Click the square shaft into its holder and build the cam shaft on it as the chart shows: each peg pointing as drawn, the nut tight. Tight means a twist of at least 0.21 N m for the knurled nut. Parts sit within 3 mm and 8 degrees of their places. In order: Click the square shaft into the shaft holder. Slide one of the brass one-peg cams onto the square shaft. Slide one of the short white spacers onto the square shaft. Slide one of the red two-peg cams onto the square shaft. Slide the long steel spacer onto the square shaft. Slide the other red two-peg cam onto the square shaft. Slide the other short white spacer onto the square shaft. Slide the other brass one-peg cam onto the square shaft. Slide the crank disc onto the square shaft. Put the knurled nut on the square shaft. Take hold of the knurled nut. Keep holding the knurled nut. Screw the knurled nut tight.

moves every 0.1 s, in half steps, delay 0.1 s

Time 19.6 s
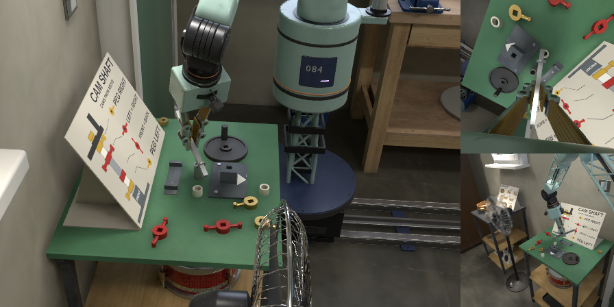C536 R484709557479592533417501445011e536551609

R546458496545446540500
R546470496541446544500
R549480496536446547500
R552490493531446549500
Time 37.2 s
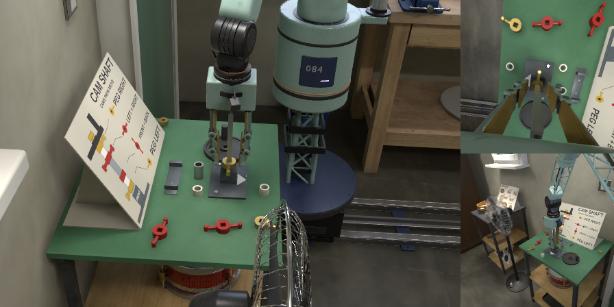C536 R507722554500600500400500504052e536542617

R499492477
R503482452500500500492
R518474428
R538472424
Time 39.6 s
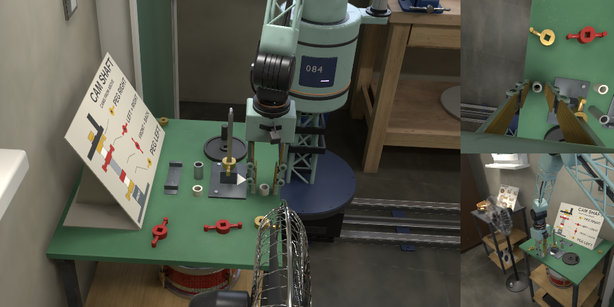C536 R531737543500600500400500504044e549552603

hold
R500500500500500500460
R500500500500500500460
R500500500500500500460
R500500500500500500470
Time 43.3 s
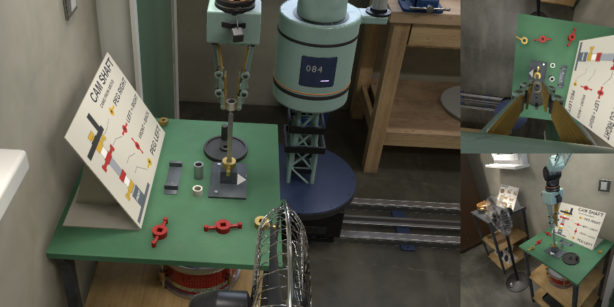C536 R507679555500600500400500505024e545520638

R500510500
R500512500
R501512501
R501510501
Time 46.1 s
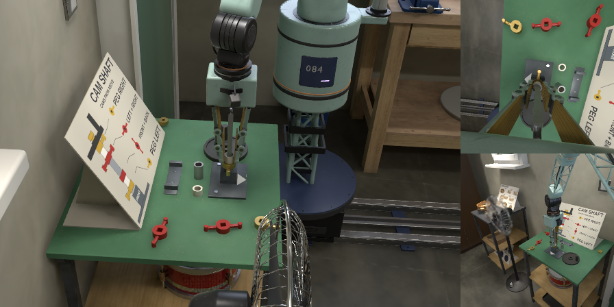C536 R507720554500600500400500505038e536540618

hold
hold
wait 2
R499492480
R497486455500502500512
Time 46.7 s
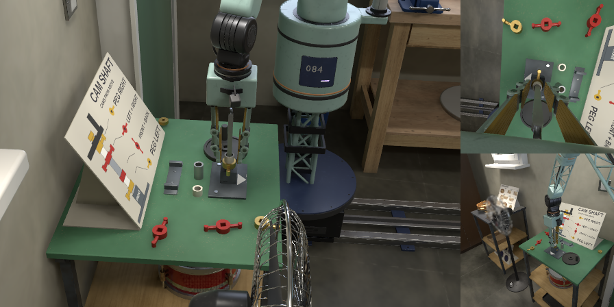C536 R507719553500600500400500505042e536540618

R495482427500510500500
R494484410500520500500
R494498407500542500500
R495516415499562501500
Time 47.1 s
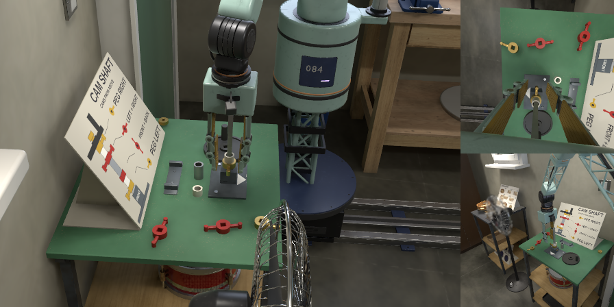C536 R506716536500600501403500522054e537547611

R494528431497570500500
R496532441496572502500
R495534445496572502500
R497534446496570502500
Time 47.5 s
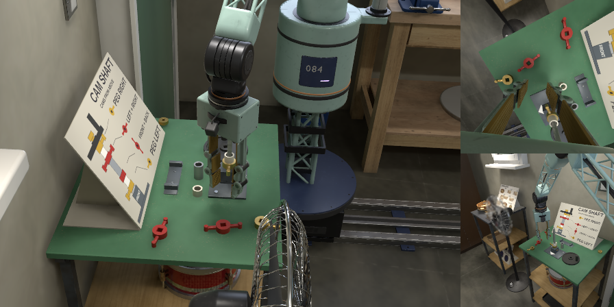C536 R505723520501600502433499574054e537559602

R494530449496566502500
R496528454496560502500
R496524462496550502500
R497520468496542502500
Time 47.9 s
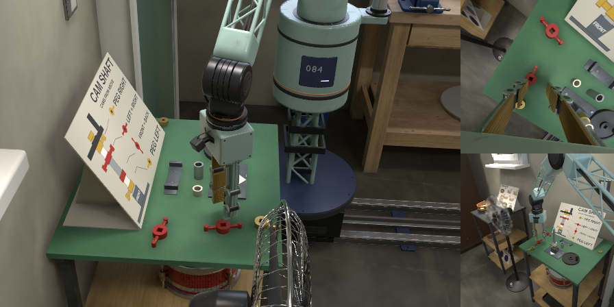C536 R504728512500600502465499594054e536569596

R497514476496532502500
R499512483497522500500
R501504490497512500500
R500502494497506500500
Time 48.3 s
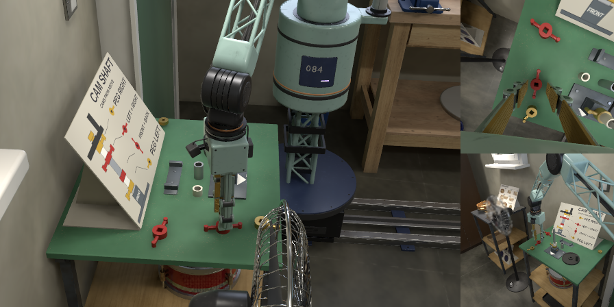C536 R504731508500600501484499599054e536573594

hold
hold
R500502500500500500500
hold
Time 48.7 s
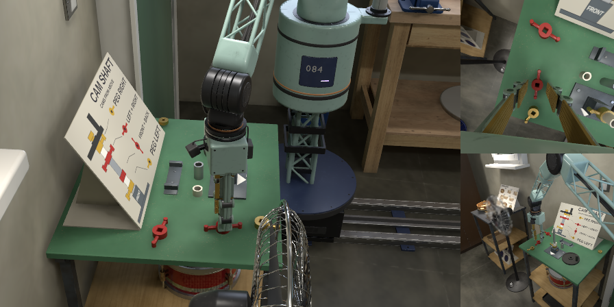C536 R504731507500600500484500599054e536573594

R500504500
R500514500
R500528500
R501530499
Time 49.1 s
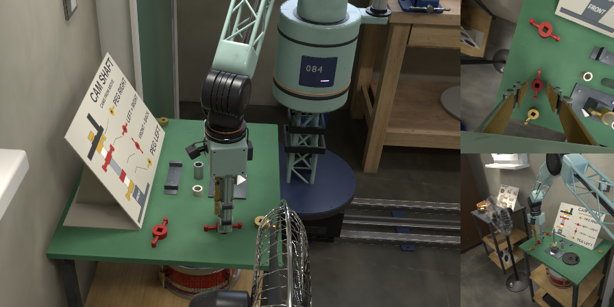C536 R504734507500600500484500599054e536575593

R501520499
R500510500
hold
R500502500
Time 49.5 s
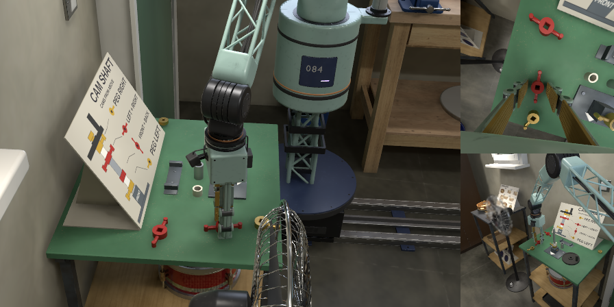C536 R504737507500600500484500599054e535577592

R500500500
R500502500500502500460
R500500500500502500460
R500500500500500500460
R500500500500500500460
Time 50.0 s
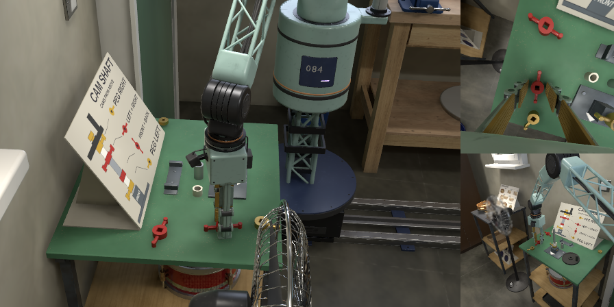C536 R504737507500600500485500599038e535577592

R500500500500500500490
R500500500500500500490
R500500500500500500490
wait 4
R500476503
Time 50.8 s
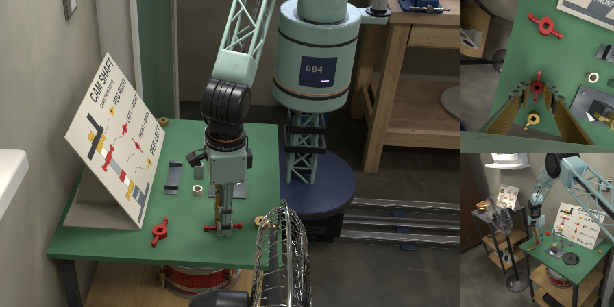C536 R504737507500600500485500599035e535577592

R501446508
R503414521500502500500
R502402534500506500500
R503394551503508500500
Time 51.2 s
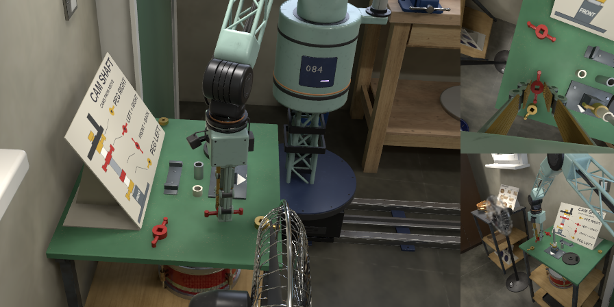C536 R504719513499600498488502599035e537563599

R504388559504508498500
R504388565505510497500
R503388566505510497500
R504388568504510498500
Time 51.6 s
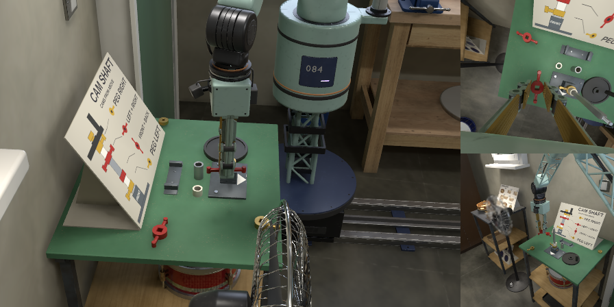C536 R505698525499600498494502600035e540542614

R506390569504510498500
R506398578507510498500
R505416582507510498500
R505450582
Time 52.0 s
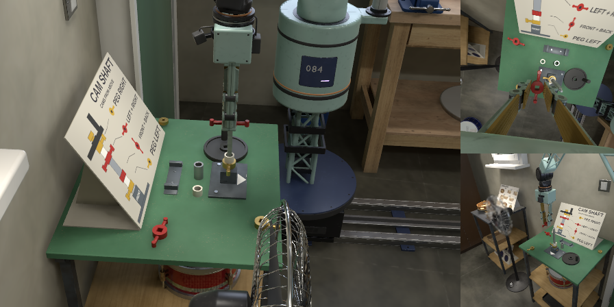C536 R506676541499600498502502600035e545524632

R503480578504506498500
R503508556
R502518537
R500520516
